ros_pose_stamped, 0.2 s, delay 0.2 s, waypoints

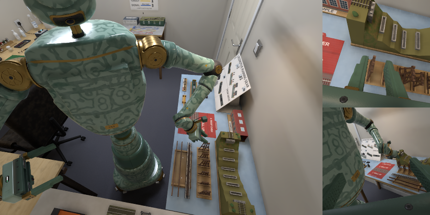R 322 -155 1258, -32 95 -7, 95 31 -5, 110. L 236 466 963, 27 63 -72, 92 -40 0, 28. Base. Camera 580 147 1726, -63 14 -76, 25 97 -3
right_pose: {position: {x: 0.3217, y: -0.1552, z: 1.2581}, orientation: {x: -0.441, y: -0.583, z: -0.385, w: 0.563}}
right_gripper: {position: 0.1100}
left_pose: {position: {x: 0.2362, y: 0.4656, z: 0.9633}, orientation: {x: -0.775, y: -0.511, z: -0.311, w: 0.203}}
left_gripper: {position: 0.0279}
base: {forward: 0.0000, left: 0.0000, turn_left: 0.000}

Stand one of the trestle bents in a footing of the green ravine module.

right_pose: {position: {x: 0.3218, y: -0.1552, z: 1.2581}, orientation: {x: -0.441, y: -0.583, z: -0.385, w: 0.563}}
left_pose: {position: {x: 0.2353, y: 0.4676, z: 0.9080}, orientation: {x: -0.775, y: -0.509, z: -0.314, w: 0.204}}
base: {forward: 0.0002, left: -0.0001, turn_left: 0.000}
